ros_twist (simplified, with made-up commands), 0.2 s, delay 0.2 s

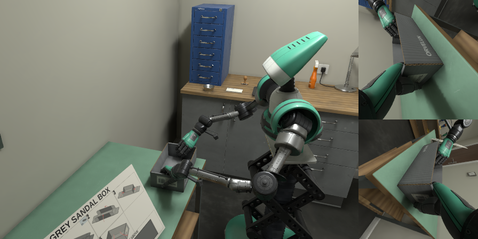R 521 -82 27, 53 -15 -83, 25 97 -1, 8, tips 17 48 124, 21 70 124, 4 72 124, -12 71 122, -27 72 109. L 589 220 24, 59 3 -81, 2 100 5, 4, tips 12 -47 124, 21 -65 124, 5 -67 124, -13 -68 121, -27 -68 109. Base. Camera 438 1374 926, 7 -90 -43, -100 -8 2

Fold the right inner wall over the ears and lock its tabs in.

right_twist: {linear: {x: 0.000, y: 0.001, z: -0.004}, angular: {x: 0.00, y: 0.00, z: 0.00}}
right_gripper: {position: 0.000}
right_thumb: {thumb_x: 0.001, thumb_y: -0.010, thumb_z: 0.002}
right_index: {index_x: 0.000, index_y: 0.004, index_z: 0.005}
right_middle: {middle_x: 0.000, middle_y: 0.005, middle_z: -0.001}
right_ring: {ring_x: 0.000, ring_y: 0.000, ring_z: 0.000}
right_little: {little_x: 0.000, little_y: 0.000, little_z: 0.000}
left_twist: {linear: {x: 0.000, y: 0.000, z: 0.000}, angular: {x: 0.00, y: 0.00, z: 0.00}}
left_gripper: {position: 0.000}
left_thumb: {thumb_x: 0.000, thumb_y: 0.000, thumb_z: 0.000}
left_index: {index_x: 0.000, index_y: 0.000, index_z: 0.000}
left_middle: {middle_x: 0.000, middle_y: 0.000, middle_z: 0.000}
left_ring: {ring_x: 0.000, ring_y: 0.000, ring_z: 0.000}
left_little: {little_x: 0.000, little_y: 0.000, little_z: 0.000}
cmd_vel: {linear: {x: 0.000, y: 0.000}, angular: {z: 0.00}}
